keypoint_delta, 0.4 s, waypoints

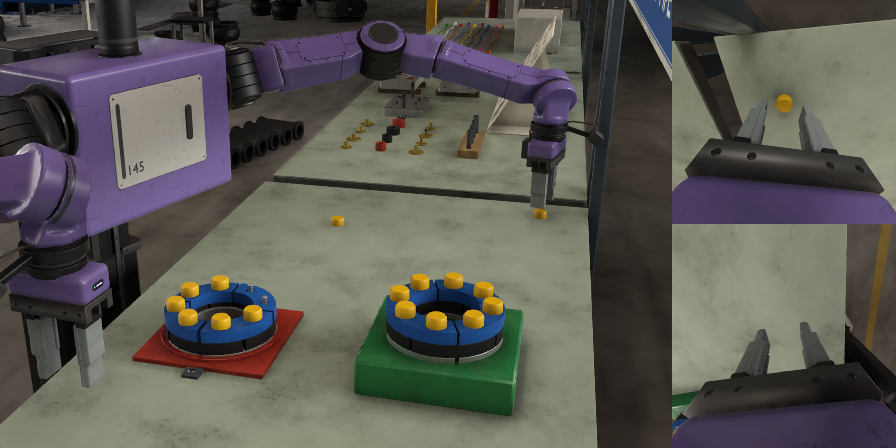R -293 480 804, 0 100 0, -95 0 32, 44. L 407 553 1570, 0 100 0, -50 0 -87, 46. Base. Camera 595, 0 36 93, 100 0 0

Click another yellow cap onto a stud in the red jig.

R500500500 L499524500501500500501500500 B500500500
